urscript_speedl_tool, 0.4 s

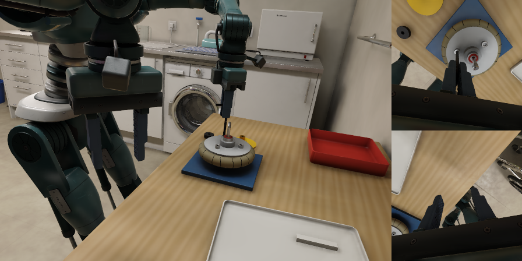R -97 189 348, 0 100 0, -87 -1 -49, 49. L 93 229 686, -1 100 0, 19 0 -98, 5. Base. Camera 371, 2 38 92, 100 -6 0

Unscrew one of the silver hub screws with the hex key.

speedl(in_tool([0.000, 0.000, 0.000, 0.00, 0.00, 0.00]), a=5) # right
rq_move(142) # right
speedl(in_tool([0.005, 0.008, 0.000, 0.01, 0.01, -2.18]), a=5) # left
rq_move(255) # left
set_base([0.000, 0.000, 0.000])
